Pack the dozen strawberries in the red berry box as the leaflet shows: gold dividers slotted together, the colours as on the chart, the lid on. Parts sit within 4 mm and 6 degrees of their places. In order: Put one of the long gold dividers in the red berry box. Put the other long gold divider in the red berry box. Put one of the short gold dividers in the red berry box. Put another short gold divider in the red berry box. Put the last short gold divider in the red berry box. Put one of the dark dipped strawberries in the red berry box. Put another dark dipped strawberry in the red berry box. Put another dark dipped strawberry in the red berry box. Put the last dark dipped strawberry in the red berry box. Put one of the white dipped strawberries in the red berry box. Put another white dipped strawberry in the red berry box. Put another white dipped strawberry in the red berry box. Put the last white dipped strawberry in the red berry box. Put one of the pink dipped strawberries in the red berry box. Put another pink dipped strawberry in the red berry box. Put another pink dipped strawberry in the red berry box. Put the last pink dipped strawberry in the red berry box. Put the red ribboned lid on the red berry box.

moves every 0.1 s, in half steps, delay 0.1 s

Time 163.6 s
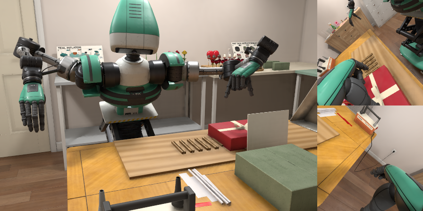C514 R402573481500600501535501406096t515488623i521606624m504606625r487607622l472604602e352516577 L583560531499600500595501530071t515512623i515395624m506456574r490460566l478461559e596547608

hold
hold
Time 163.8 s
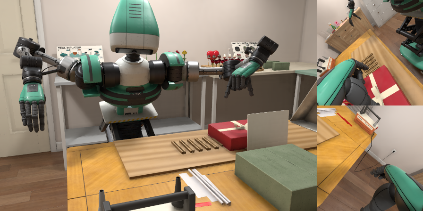C514 R402573481500600501535501406096t515488623i521606624m504606625r487607622l472604602e352516577 L583560531499600500595501530071t515512623i515395624m506456574r490460566l478461559e596547608

done
